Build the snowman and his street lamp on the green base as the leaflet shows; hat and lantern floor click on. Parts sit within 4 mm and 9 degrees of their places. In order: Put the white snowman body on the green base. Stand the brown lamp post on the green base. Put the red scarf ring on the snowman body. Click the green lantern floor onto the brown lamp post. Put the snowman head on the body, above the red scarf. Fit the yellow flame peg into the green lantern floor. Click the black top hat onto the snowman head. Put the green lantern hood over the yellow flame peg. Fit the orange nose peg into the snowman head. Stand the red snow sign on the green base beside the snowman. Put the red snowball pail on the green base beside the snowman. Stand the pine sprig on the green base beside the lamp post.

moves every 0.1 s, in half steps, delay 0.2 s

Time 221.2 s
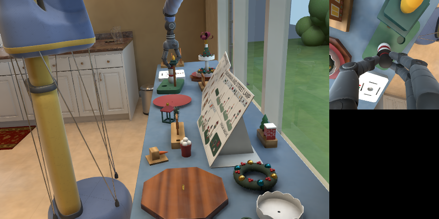C520 R506600753497600502405498469021t500478675i515522677m485521678e527467655

R497502500
R497506500
R497506503
hold
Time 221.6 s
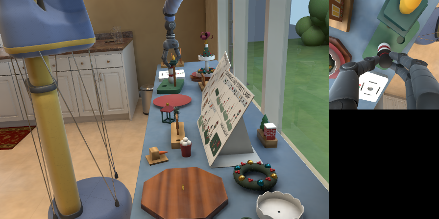C520 R506600753498600502405498469021t500478675i515522677m485521678e527467655

R497500500
hold
hold
Rt500523490i500481493m500479492
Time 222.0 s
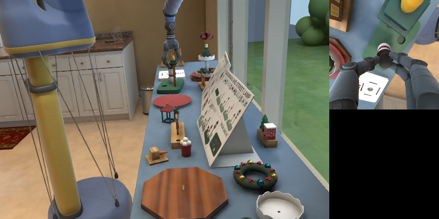C520 R506601753497600502405498469021t500478675i515522677m485521678e527468656

Rt500508497i500493498m500493498
Rt500499500i500501500m500501500
Rt500498500i500502500m500502500
Rt500497500i500503500m500503500
Rt500497500i500504500m500504500
Rt500490500i500510500m500512499
hold
Rt500494501i500506501m500507500
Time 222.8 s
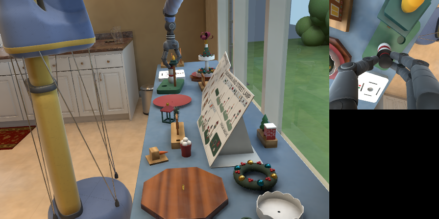C520 R506601753497600502405498469029t500474676i515526678m485525679e527468655

Rt500498501i500502500
Rm500499500
hold
hold
hold
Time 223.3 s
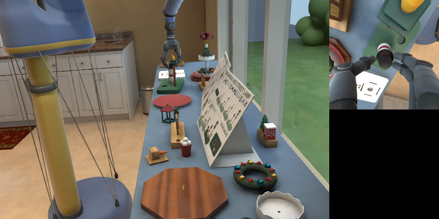C520 R506601753498600502405498469046t500465677i515534678m485534678e527468655

R496494501
R496478501
R498460501
R498456501e503472500
R497464500
R496478501
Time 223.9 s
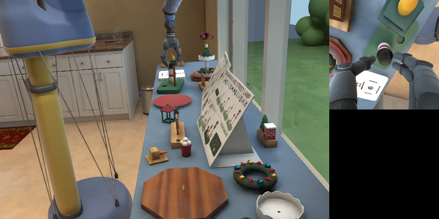C520 R506597753498600502405498469046t500465677i515534678m485534678e527465655

hold
hold
hold
R500472484500504500500t500495500i500504500m500504500
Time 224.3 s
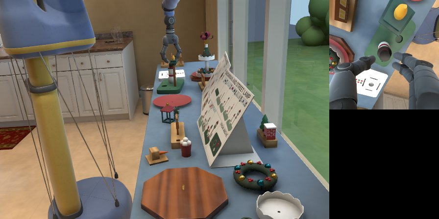C520 R506592753498600502405498469046t500465677i515534678m485534678e527462654

R501444465500506500500t500487500i500513500m500512500
R502430441499510498500t500480500i500519500m500519500
R499432422497512500500
R500434411498512501500m500510500e518460413
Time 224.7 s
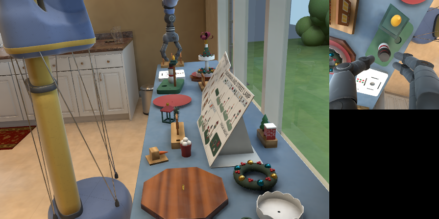C520 R507586750498600502404498471054t500461677i515537678m485537678e529458649

R500442408498514501500e516460408
R497450405498514501500e510450410
R495460399497516500500e504442412
R491468397497516500500e503458408
